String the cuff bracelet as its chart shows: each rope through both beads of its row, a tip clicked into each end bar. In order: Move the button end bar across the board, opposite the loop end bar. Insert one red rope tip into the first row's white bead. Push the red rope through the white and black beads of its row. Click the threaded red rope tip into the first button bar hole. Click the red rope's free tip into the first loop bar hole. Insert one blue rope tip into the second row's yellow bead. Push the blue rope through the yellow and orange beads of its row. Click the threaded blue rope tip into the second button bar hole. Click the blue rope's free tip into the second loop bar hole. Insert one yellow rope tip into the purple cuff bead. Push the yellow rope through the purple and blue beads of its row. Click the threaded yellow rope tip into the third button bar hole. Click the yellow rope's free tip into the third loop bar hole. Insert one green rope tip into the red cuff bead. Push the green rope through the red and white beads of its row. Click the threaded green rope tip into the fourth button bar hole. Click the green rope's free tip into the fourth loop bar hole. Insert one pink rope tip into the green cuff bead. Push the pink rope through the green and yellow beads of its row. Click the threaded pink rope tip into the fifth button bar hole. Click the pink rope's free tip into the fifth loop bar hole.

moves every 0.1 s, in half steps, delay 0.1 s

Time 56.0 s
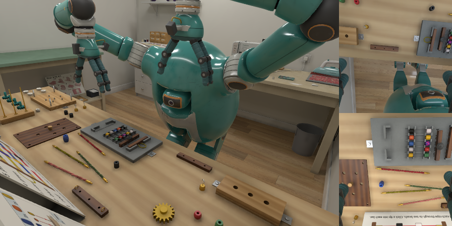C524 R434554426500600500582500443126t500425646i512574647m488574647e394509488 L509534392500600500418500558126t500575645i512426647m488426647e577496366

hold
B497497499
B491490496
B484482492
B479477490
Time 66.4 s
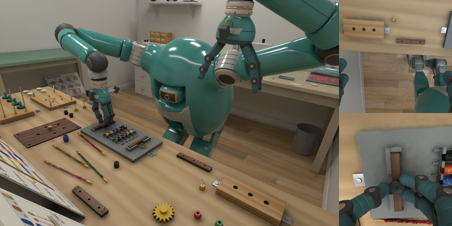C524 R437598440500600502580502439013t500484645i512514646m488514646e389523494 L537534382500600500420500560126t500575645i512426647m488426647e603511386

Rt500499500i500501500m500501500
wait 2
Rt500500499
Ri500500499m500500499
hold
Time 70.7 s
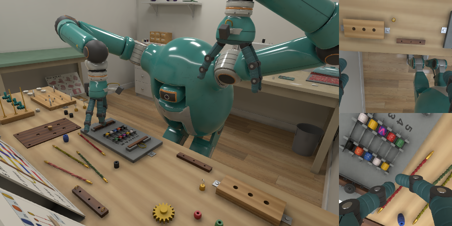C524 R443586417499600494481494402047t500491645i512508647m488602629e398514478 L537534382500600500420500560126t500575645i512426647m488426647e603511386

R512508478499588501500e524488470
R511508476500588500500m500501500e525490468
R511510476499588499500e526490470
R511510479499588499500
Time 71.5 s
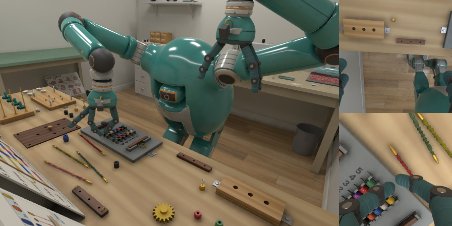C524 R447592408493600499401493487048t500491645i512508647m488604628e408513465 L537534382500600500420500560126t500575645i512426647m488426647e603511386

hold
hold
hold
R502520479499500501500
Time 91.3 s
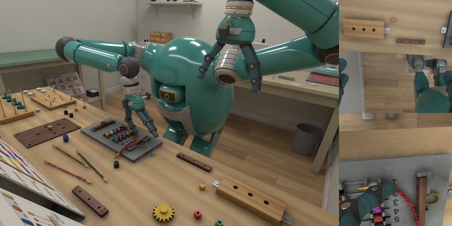C524 R473597424511599492579487440085t500491644i512582643m488604628e402532465 L537534383500600500420500560126t500575645i512426647m488426647e603511386

R493482493
R495492494
hold
hold
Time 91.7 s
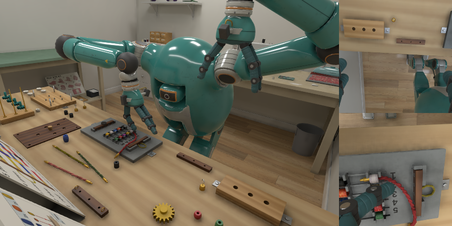C524 R472594423511599492579487440086t500490644i512582643m488604628e401531465 L537534382500600500420500560126t500575645i512426647m488426647e603511386

R500500500
R500500497
R508504485497500500500
R515508472e515502481
R511512479e515500483
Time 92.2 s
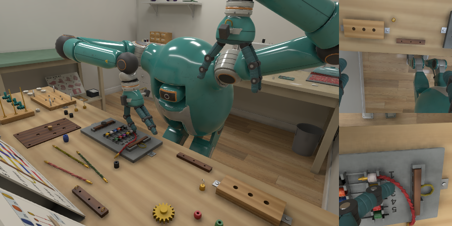C524 R474595421511599491579486440086t500490644i512582643m488604628e403532463 L537534383500600500420500560126t500575645i512426647m488426647e603511386

R504514493
R500518500
R500520503
R498510507
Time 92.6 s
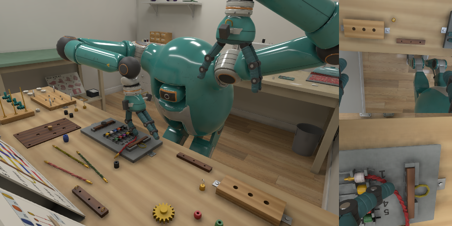C524 R474598419511599491579486440086t500490644i512582643m488604628e404533462 L537534383500600500420500560126t500575645i512426647m488426647e603511386

R497504511
R495502515
R495502515
R495500515
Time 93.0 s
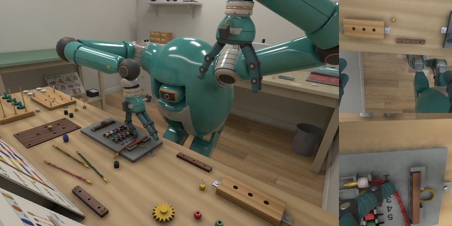C524 R474599422511599491579486440085t500491643i512582643m488604628e402533464 L537534383500600500420500560126t500575645i512426647m488426647e603511386

R497498514
R498486510
R496474504
R473476515
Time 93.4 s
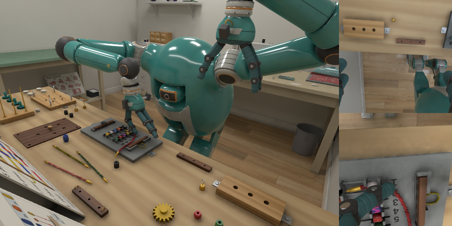C524 R473597424511599491579486440085t500491643i512582643m488604628e401532466 L537534382500600500420500560126t500575645i512426647m488426647e603511386

R450484528
R460492524
R484498509
hold
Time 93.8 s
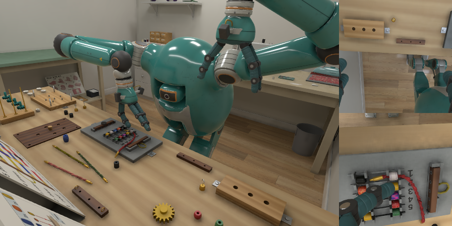C524 R466594429511599491579485440086t500490643i512582643m488604628e396531474 L537534383500600500420500560126t500575645i512426647m488426647e603511386

hold
hold
hold
hold
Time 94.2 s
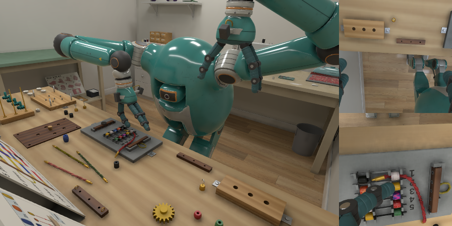C524 R466594428511599491579486440086t500490643i512582643m488604628e396531473 L537534383500600500420500560126t500575645i512426647m488426647e603511386

hold
R484504504
R471508508500498500500
R479514506
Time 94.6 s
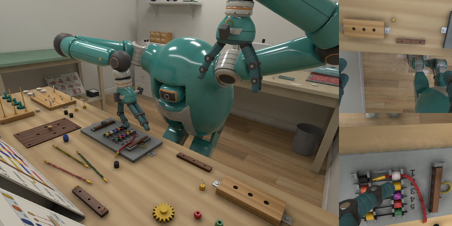C524 R463595429511599491579486440086t500490643i512582643m488604628e394531476 L537534382500600500420500560126t500575645i512426647m488426647e603511386

R493518504
R500520500
R501518501
R503512503
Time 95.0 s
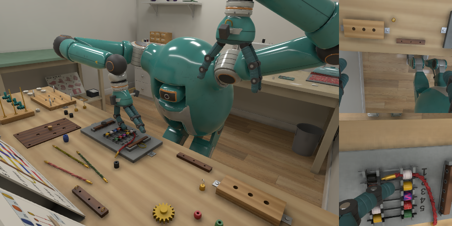C524 R462599429511599491579486441086t500490643i512582643m488604628e393534477 L537534382500600500420500560126t500575645i512426647m488426647e603511386

R504504504t500501500e503492497
Rt500502498e500494500
R501500501t500502496
R503492500t500501496
